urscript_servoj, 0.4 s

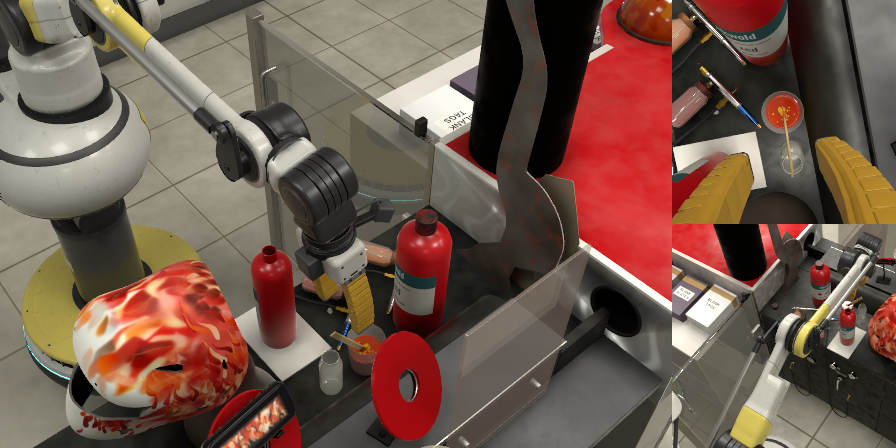R joints 88 65 98 8 90 93, 101 -782 169, 14 0 -99, -1 -100 0, 57. Torso joints 10. Camera -337 -1328 1050, 43 55 -71, 78 -63 -2
servoj([1.5274, 1.1365, 1.7049, 0.1430, 1.5624, 1.6197])
rq_move(125)
set_torso([0.010])

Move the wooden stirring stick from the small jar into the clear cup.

servoj([1.4806, 1.1026, 1.5438, 0.0391, 1.5685, 1.6679])
